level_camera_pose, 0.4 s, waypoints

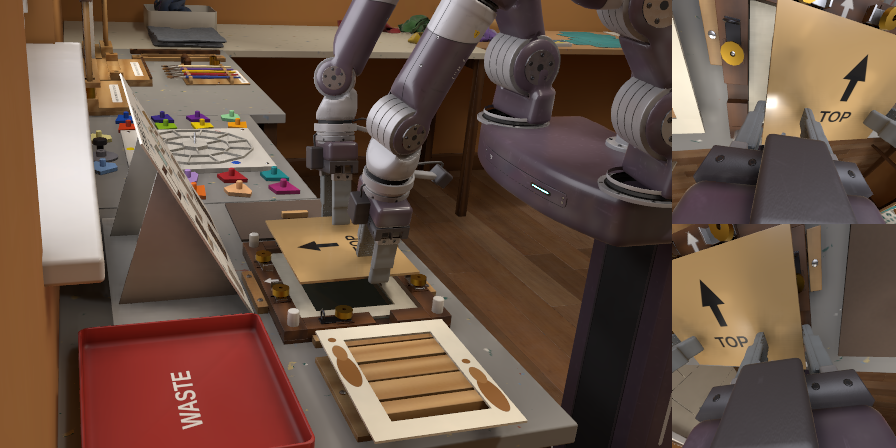R 29 473 1223, 6 97 -22, -28 23 93, 51. L 84 472 1043, -6 97 23, -28 -23 93, 52. Base. Camera 549, 2 37 93, 100 -6 0
R507618556506597478472523593051 L521618511494597523472477593052 B500500500

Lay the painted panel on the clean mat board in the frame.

R509622549507597476472525593050 L523622505494597523472476593050
